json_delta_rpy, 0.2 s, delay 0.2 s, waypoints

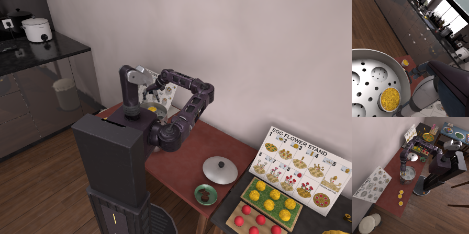R 445 124 304, 1 0 -100, -14 99 0, 78, tips 13 -6 105, 20 85 105, 5 84 105, -8 34 54, -18 33 49. Base. Camera -544 -417 1044, 74 28 -61, 39 -92 4

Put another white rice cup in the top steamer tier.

{"arm": {"position": {"x": 0.4, "y": -1.5, "z": 0.0}, "rotation": {"roll": -0.4, "pitch": 0.0, "yaw": -0.9}, "grip": 0.98, "thumb": {"thumb_x": 0.0, "thumb_y": -0.5, "thumb_z": 0.1}, "index": {"index_x": 0.0, "index_y": 0.4, "index_z": 0.2}, "middle": {"middle_x": 0.1, "middle_y": -0.1, "middle_z": 0.1}, "ring": {"ring_x": 0.0, "ring_y": 0.1, "ring_z": 1.7}, "little": {"little_x": 0.0, "little_y": -0.1, "little_z": 0.7}}, "base": {"forward": -12.7, "left": 29.0, "turn_left": 0.0}}
